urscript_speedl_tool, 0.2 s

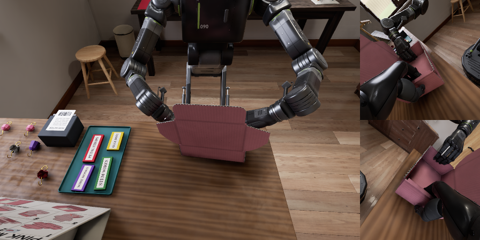R -5 655 503, 7 100 -2, 98 -7 -19, 4, tips 17 41 122, 21 60 125, 4 60 125, -12 60 121, -27 58 109. L 220 594 473, -7 100 2, 98 7 -20, 5, tips 17 -41 121, 21 -60 124, 5 -62 124, -13 -63 121, -27 -70 109. Base. Camera 1454, -3 74 67, 100 4 0

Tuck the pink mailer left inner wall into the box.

speedl(in_tool([-0.034, -0.015, 0.001, 0.03, 0.01, -0.18]), a=5) # right
rq_move(255) # right
set_thumb([0.000, 0.000, 0.000]) # right
set_index([0.000, 0.000, 0.000]) # right
set_middle([0.000, 0.000, 0.000]) # right
set_ring([0.000, 0.000, 0.000]) # right
set_little([0.000, 0.000, 0.000]) # right
speedl(in_tool([0.014, -0.002, 0.059, -0.10, -0.01, -0.20]), a=5) # left
rq_move(255) # left
set_thumb([0.000, -0.010, 0.000]) # left
set_index([-0.004, 0.006, 0.002]) # left
set_middle([-0.001, 0.007, 0.006]) # left
set_ring([0.000, 0.000, 0.000]) # left
set_little([0.000, 0.000, 0.000]) # left
set_base([0.000, 0.000, 0.00])
